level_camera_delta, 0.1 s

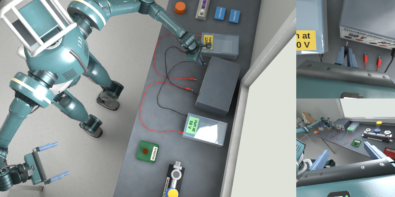R -364 1164 134, 82 41 40, 42 6 -91, 110. L 251 1476 688, 42 89 -15, -34 0 -94, 11. Base. Camera 2374, -2 95 31, 100 2 0

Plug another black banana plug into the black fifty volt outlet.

R500500500 L501506500500500500489 B500500500
